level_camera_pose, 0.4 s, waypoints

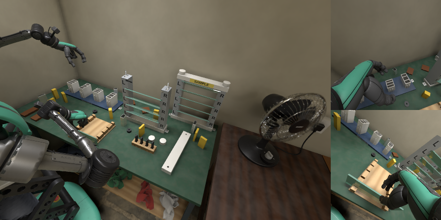R -395 622 589, 0 100 0, 39 0 92, 19, tips 15 30 125, 24 63 125, 7 64 125, -10 40 66, -21 39 60. L -478 403 904, 42 89 -15, -34 0 -94, 65, tips 15 -6 124, 24 -86 125, 6 -87 125, -10 -41 66, -22 -39 59. Base. Camera 721, 6 62 78, 99 -10 0
R401656397500600500539500592019t500500500i500500500m500500500r500500500l500500500 L381601476542589485466500406065t500500500i500500500m500500500r500500500l500500500 B500500500

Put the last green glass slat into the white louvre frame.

R400667397500600500540500592019 L381601476542589485466500406066i500499500m500499500l501500500
